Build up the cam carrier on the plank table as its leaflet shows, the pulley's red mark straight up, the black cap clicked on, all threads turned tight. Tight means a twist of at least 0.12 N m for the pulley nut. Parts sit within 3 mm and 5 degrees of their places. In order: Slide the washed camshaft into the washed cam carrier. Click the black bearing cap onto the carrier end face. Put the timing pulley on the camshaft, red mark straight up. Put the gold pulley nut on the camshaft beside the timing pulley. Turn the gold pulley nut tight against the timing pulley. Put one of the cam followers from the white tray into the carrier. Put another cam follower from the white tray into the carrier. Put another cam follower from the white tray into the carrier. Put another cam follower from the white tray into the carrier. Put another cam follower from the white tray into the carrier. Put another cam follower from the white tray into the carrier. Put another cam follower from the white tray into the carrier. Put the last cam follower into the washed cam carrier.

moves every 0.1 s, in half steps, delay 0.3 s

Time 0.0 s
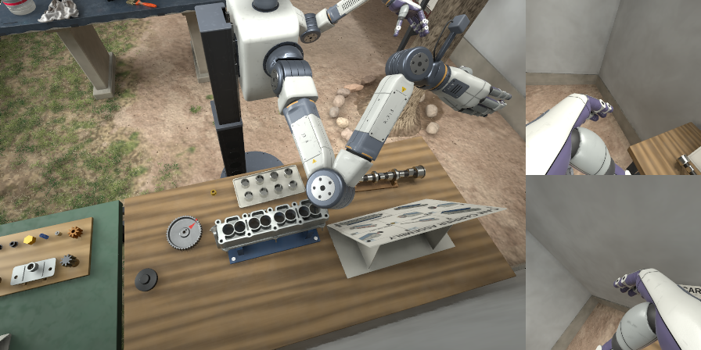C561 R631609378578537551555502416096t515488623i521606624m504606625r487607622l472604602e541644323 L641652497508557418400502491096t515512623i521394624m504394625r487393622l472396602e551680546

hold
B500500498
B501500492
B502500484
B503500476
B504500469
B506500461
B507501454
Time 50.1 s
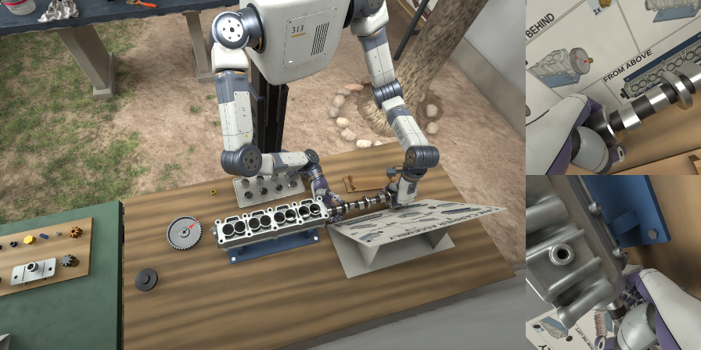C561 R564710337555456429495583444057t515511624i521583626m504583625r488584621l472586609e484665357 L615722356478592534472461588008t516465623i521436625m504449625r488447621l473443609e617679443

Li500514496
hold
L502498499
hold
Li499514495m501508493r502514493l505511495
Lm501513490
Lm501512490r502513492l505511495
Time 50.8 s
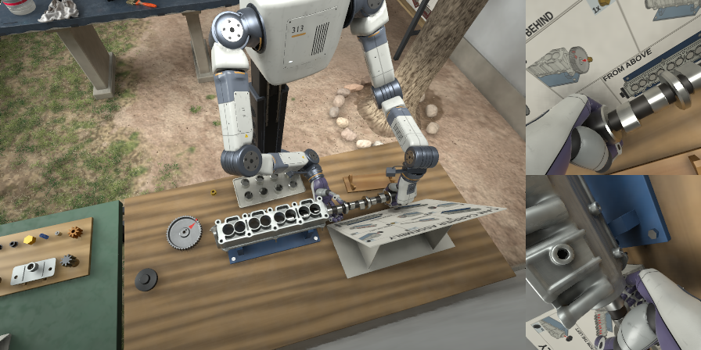C561 R564710337555456429495583444057t515511624i521583626m504583625r488584621l472586609e484665357 L615722356478592534472461588000t516458621i521440623m504454621r488445621l473443609e617679443

Li499512497m500512490r501512491l504510493
Lm500511489r501511490l504510493
Lm499511489r500508492l503508493
Lt501476489m499511489r501505493l503505494
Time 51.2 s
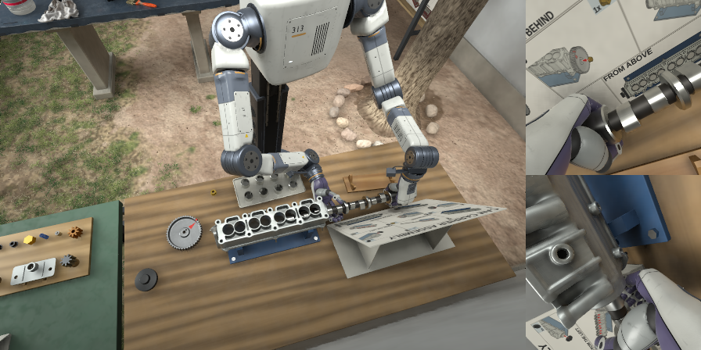C561 R565710337555456429495583444057t515511624i521583626m504583625r488584621l472586609e484665357 L615723356478592534472461588000t517458621i521442622m505459617r490459614l478454604e617679443

hold
hold
hold
L500496496483502496500
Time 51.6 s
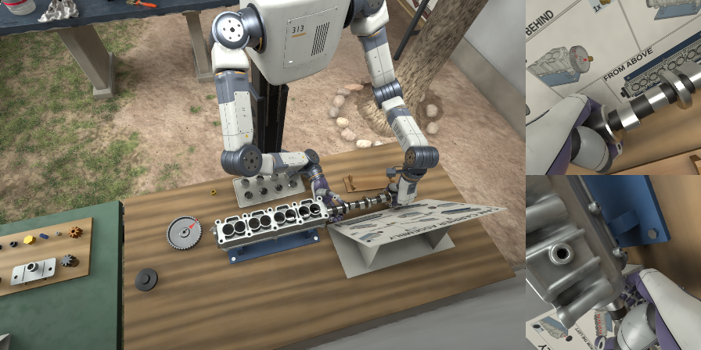C561 R565710337555456429495583444057t515511624i521583626m504583625r488584621l472586609e484665357 L615723356478592534472461588000t517458620i521440623m505463612r490470603l480465596e617679443

L500498493467502492500
L501498490459502490500
L501496490457500491500
L503496489457500491500
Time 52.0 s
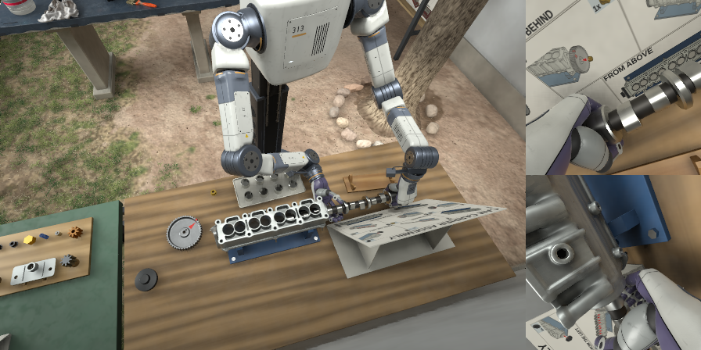C561 R565710336555456429495583444057t515511624i521583626m504583625r488584621l472586609e484665357 L615723356479592532472463588000t518459621i521441623m505465610r491472601l480466594e617679444

L503496489456502489500
L503494489456502489500
L504494491458502488500
L504494491459502490500
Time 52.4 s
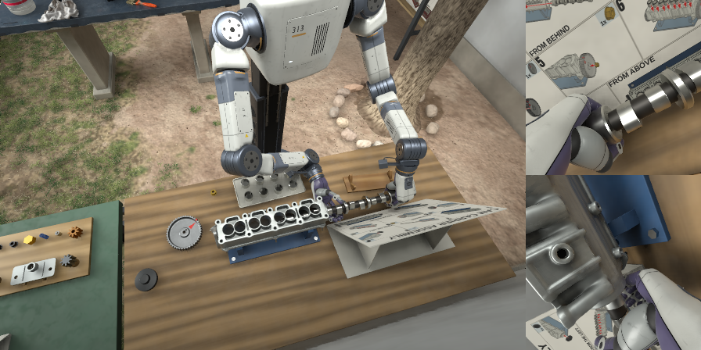C561 R565710337555456429495583444057t515511624i521583626m504583625r488584621l472586609e484665357 L616724353486599506470490595000t518458620i521442623m505467608r491472601l480466594e615683455

L504492491457502491500
L502492492457502491500
L502492492456502489500
L502490492458502488500
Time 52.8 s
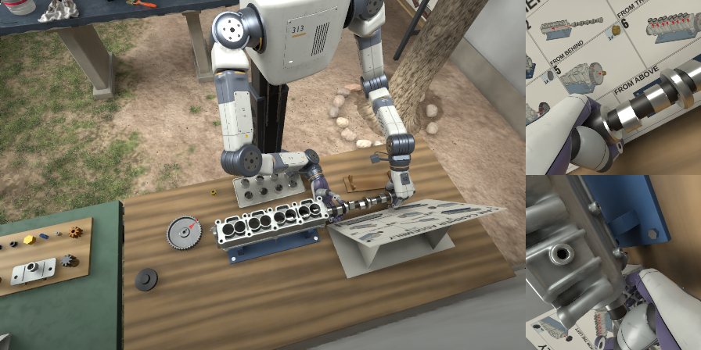C561 R565710336555456429495583444057t515511624i521583626m504583625r488584621l472586609e484665357 L617723350494598479470518594000t518458620i521442623m505468607r491472601l480466594e611687465

L502488492458502488500
L500488493459504490500
L500488493457504491500
L500488493458504488500
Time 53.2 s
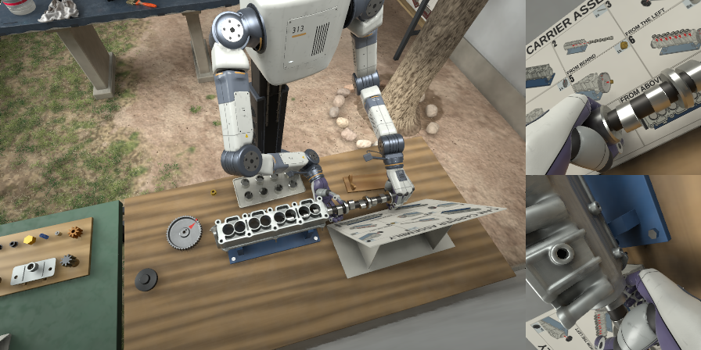C561 R565710336555456429495583444057t515511624i521583626m504583625r488584621l472586609e484665357 L618723347501588453472545585000t518458620i521442623m505469607r491472601l480466594e605690472

L501486494460502489500
L499488498474502492500
hold
L498494501497504499500
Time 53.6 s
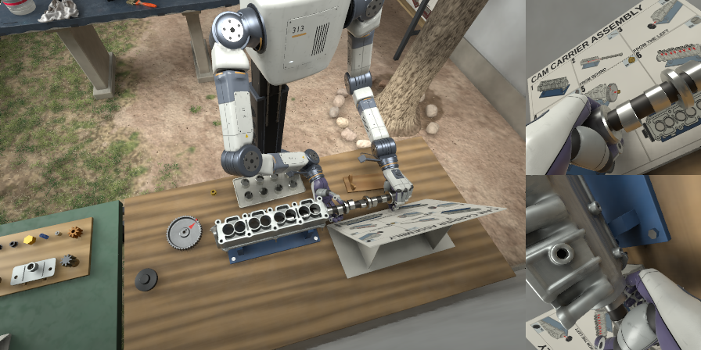C561 R565710336555456429494583444057t515511624i521583626m504583625r488584621l472586609e484665357 L619721344506572431476568569000t519458620i521443623m505470606r491472601l480466594e598692475

hold
hold
hold
R515498505 L500498500
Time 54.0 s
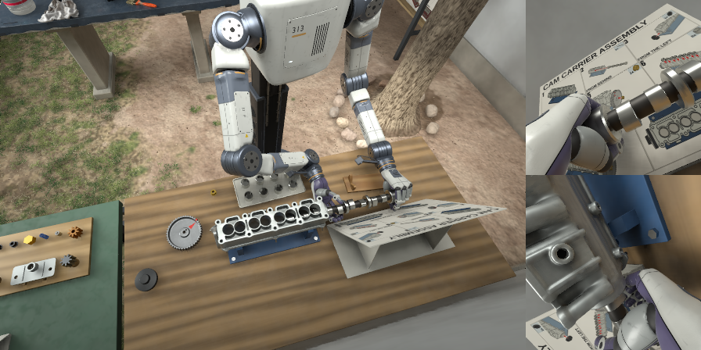C561 R565710336555456429495583444057t515511624i521583626m504583625r488584621l472586609e484665357 L619719344508563423479577561000t519458620i521443622m505470606r491472601l480466594e595692474

R532498511 L500500500
R549498515 L500502500
R555498518 L500502500
R558498518e554504519
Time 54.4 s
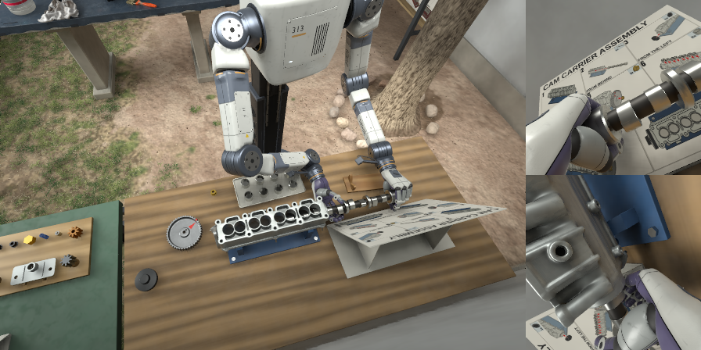C561 R566710337555456429495583444057t515511624i521583626m504583625r488584621l472586609e484665358 L619720343508563423479577560000t519458620i521443622m505470606r491472601l480466594e596692474

R557496517
R542486512
R527478509
R513472506
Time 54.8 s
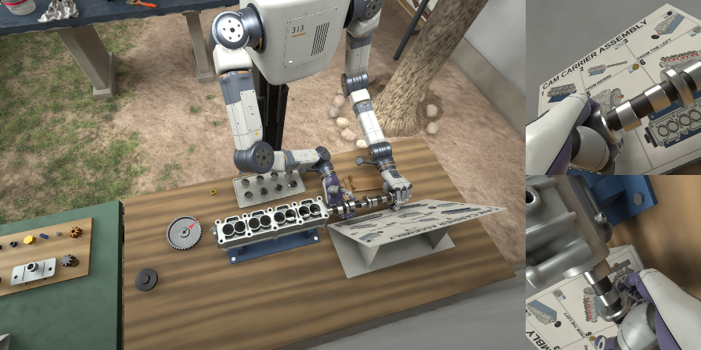C561 R577710340555456429495583444057t515511624i521583626m504583625r488584621l472586609e493667361 L619720343508563423478577560000t519457620i521443622m505470605r491472601l480466594e596692474

R508470505
R504468502
R503470501i501497500
R500474500i502493500
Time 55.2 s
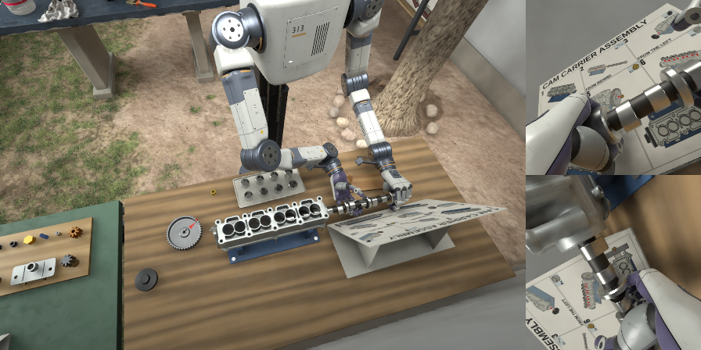C561 R582706342555456429495583445058t515511624i520585625m504583625r488584621l472586609e498666362 L619720343508563423478577560000t519457620i521443622m505470605r491472601l480466594e596692474

Ri502488501
Ri502486501
Ri502484502r500498500
Ri503482502l500499500
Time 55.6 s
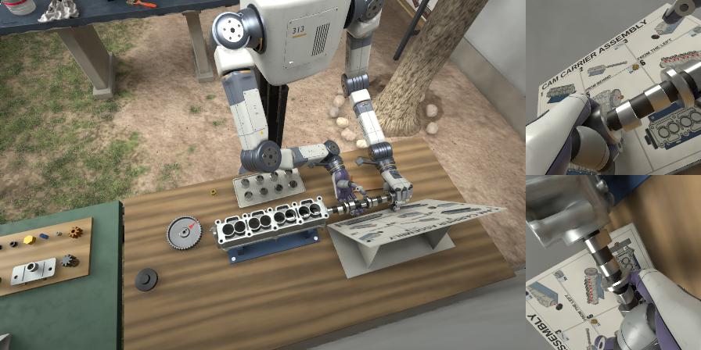C561 R583704342554456428495584445062t515510624i520593624m504583625r488585622l472586609e498666361 L619720343508563423479577560000t519457620i521443623m504470605r491472601l480466594e596692474

R500480500i503480501r500497500 L500504504
R500474500i503479501 L500506504
R500468500i502478501
R500466500i502477501 L501506506m500503497r500501496l503502495
R501464502i502475501l500499500 Lm500503495
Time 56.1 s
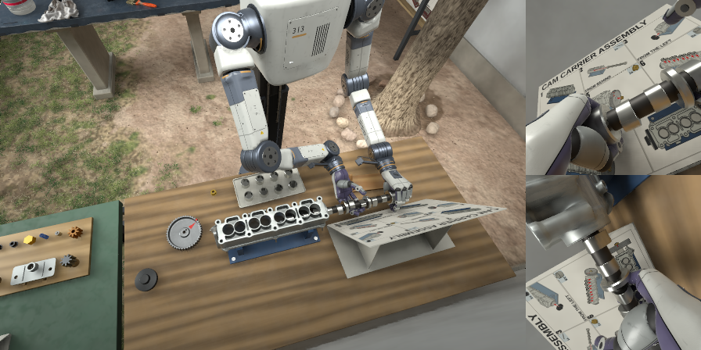C561 R583704342554456428496584445061t515510624i520591624m504583625r488584622l472586609e498666361 L619720343508563423479577560000t519456620i521443623m504470605r491472601l480466594e596692474

R501464502i502473500r499498500 Lm500504494r500500496l503502495
Ri502471500 Lr500500496l502501495
Ri502469500 L501510509m500504495r500500496
Ri502468499 Lr500501495l502501496
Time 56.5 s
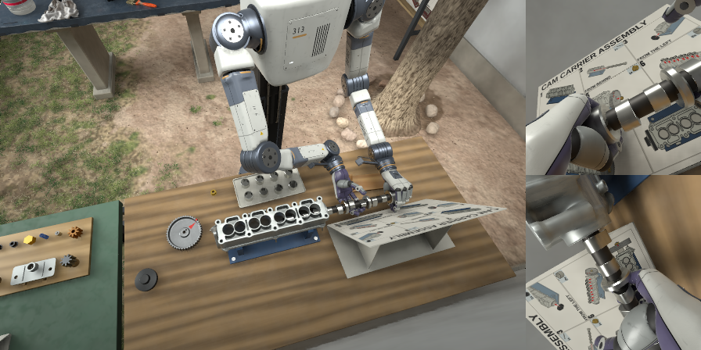C561 R583703342554456428497584446062t515510624i520592624m504583625r488584622l472586609e498665361 L619720342508563423479577560000t519455619i521443623m505470604r491473598l481468590e596692474

R500466500i502467499 L500510507
R492466498r501498500 L491510505
R482464497 L480510503
R474464495r501498500l501499501 L472510501
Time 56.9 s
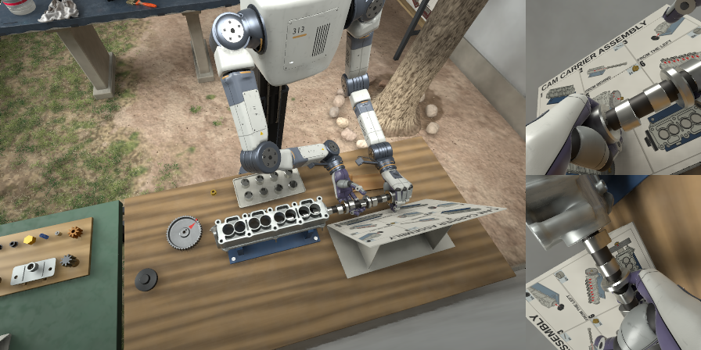C561 R582703342553455428497584446061t515510624i521591624m504583625r487584622l472586609e498665361 L619719342508563423479577560000t519455619i521443623m505471603r491473593l483469584e596692474

R471464494 L469508500
R470464493 L468508498
R472464493l500500499 L471508499
R482466497l500499500 L482510502
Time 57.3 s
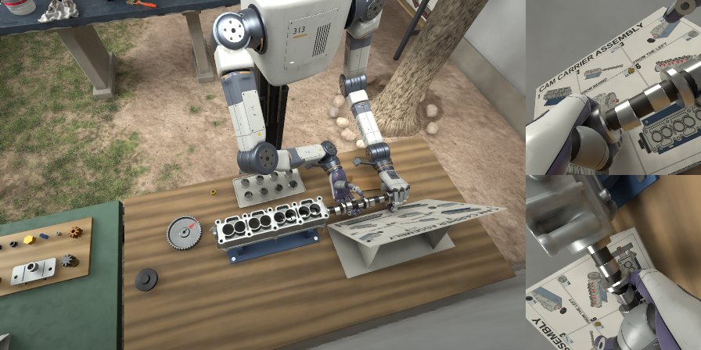C561 R579703341553456428497584446061t515510624i521590624m504583625r488584622l473586609e495665360 L616720342507563423479577560000t519455619i521443623m505471603r491473592l483470583e593693473

Rl499500500
hold
R501466502
Ri501468498r499499499
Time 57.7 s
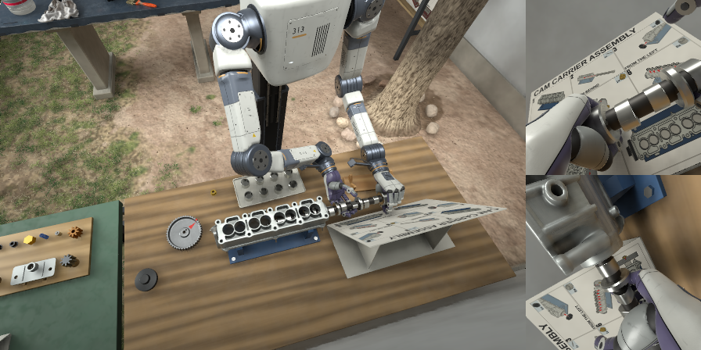C561 R575703340553455428497584446061t515510624i521590625m504583625r488583622l473586609e491665358 L611719340508563423479577560000t519455619i521443623m505471603r491473592l483470583e589694472

R496466500 L494512506
R485466498 L485512502
R475466494 L474512500
R470466493 L470512497
R475466494 L474512500
R486466497i502469499r501499500l500500499
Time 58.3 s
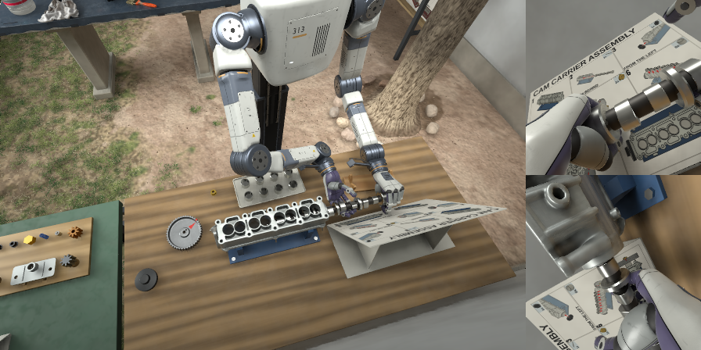C561 R574703340553455428497584446060t515510624i521589624m504583625r487584621l472586609e490664358 L610719340508563423479577560000t519454619i521443623m505471603r491473592l483470583e588694472

L496512505
hold
Rr500499501l500499500
R501466502
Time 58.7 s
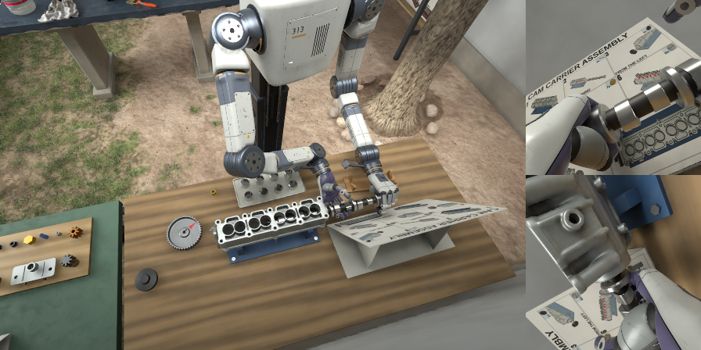C561 R569703338553456428497584446060t515510624i521589624m504583625r487584621l473586609e486664356 L605719339508563423479577560000t519454619i521443623m505471603r491473592l483470583e584694471

R498466501l500498501 L499514506
R496468500i501468498 L494516506
R492470498l500499501 L491518505
R490470499l500500501e497482483 L490518506
hold
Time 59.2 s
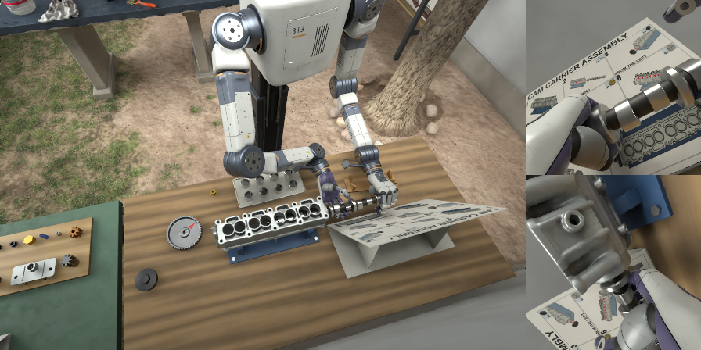C561 R569703338554455428497584446061t515510624i522590625m504583625r488584622l473585609e486664356 L605719339508563423479577560000t519454619i521443623m505471603r491473592l483470583e583694471

Rr500499499l499500500
Rl499501499
Rl499502499
Rl499500500
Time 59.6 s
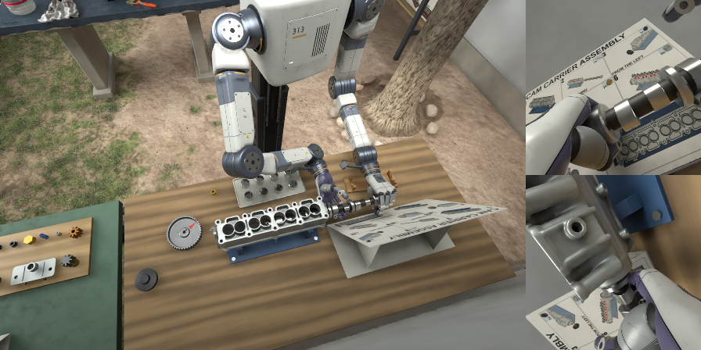C561 R567704338554455428497584446060t515510624i522589625m504583625r488584622l473586610e485663356 L604720339507563422478577560000t519454619i521443623m505471602r491473592l483470583e582695471

R499468503
R499470503i500469498 L499514510
R497470502l499499500 L496514509
R496470500 L494514509
R493470500l500499500 L490512506
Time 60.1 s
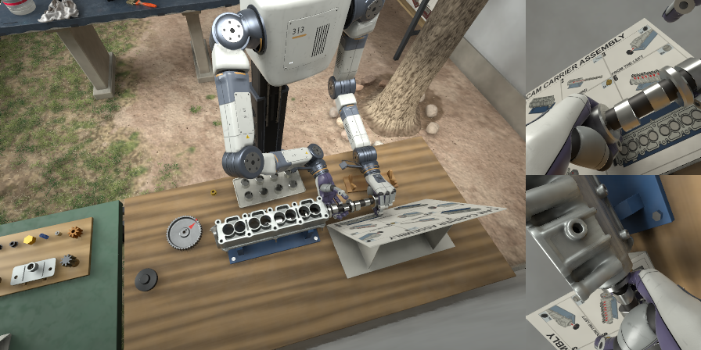C561 R567704338554455428497584446060t515510624i522589625m504583625r488584621l472587609e485663356 L604720339507563422478577560000t519454619i521443623m505471602r491473592l483470583e582695471

R493470500 L489512505
Rr500499501 L489510505
R498470501i501471499 L491510505
R501472502 L494510506
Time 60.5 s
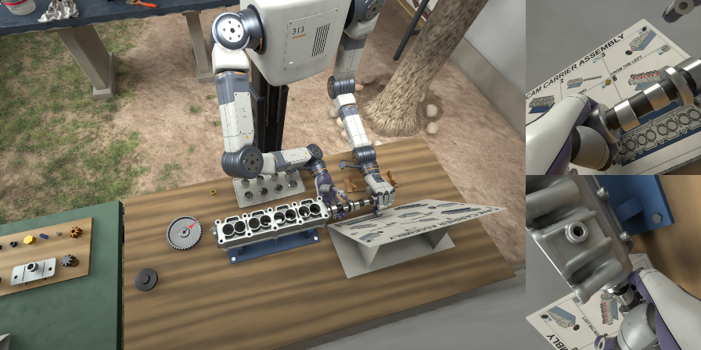C561 R566704338554456428497584446060t515510624i521588625m504583625r488584621l472586609e484663355 L603721339507563422478577560000t519454619i521443623m505471602r491473592l483470583e581695471

R501474502r500501500 L494510506
Rl499500500 L494508506
R501476502 L493506504
L491506505
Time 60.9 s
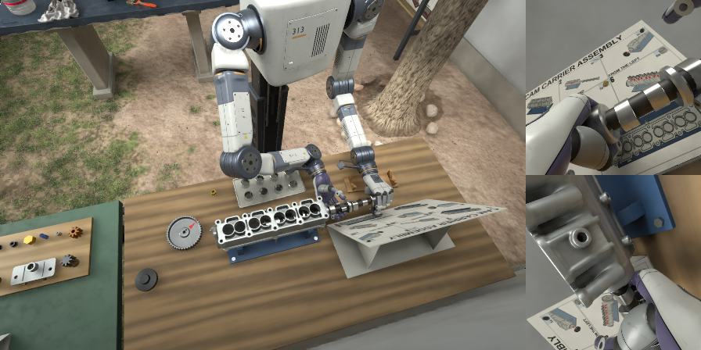C561 R565704338554456428497584446060t515510624i521588625m504583625r488583622l473585609e483663355 L601721339507563422478577560000t519454619i521443623m505472602r491473592l483470583e580695471

R504478502 L491506505
L491506505r500500495l501500497
R502478503 L490506504m500504495
R502478503i499475497 L489504505m500504494r500500495l500500497
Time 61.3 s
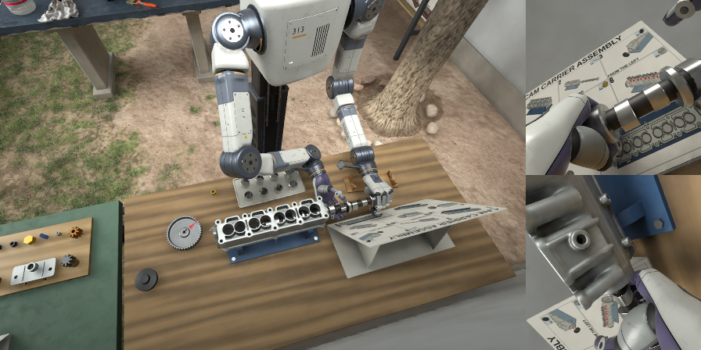C561 R565705337554456428496584445058t515510624i522585625m504583625r488584622l473585609e483663355 L601720339507563423478577560000t519454619i521443623m505472602r491473592l483470583e580695470

R502480503 L489504505m500504493r500499495l500499497
L489504505l500499497
R503480505i499478498l499500500 L489504505r500499495l501499496
Ri499479498
hold
